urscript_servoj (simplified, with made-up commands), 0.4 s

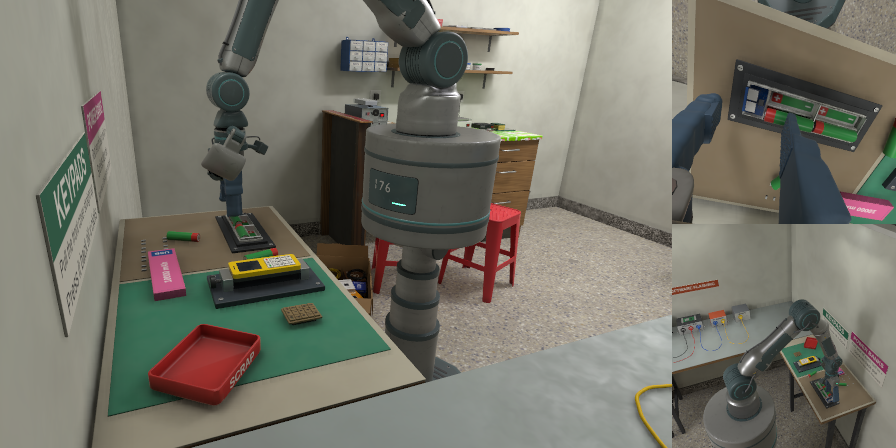R joints 20 45 112 1 23 2, 499 -171 43, 0 1 -100, 40 92 1, 72. Torso joints 263. Base. Camera 1015 619 351, -69 -64 -34, -69 72 3
servoj([0.3551, 0.7917, 1.9550, 0.0258, 0.3952, 0.0341])
rq_move(52)
set_torso([0.263])
set_base([0.000, 0.000, 0.0000])

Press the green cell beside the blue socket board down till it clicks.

servoj([0.3566, 0.8227, 1.9481, 0.0232, 0.3713, 0.0340])
set_base([0.000, 0.000, 0.0001])
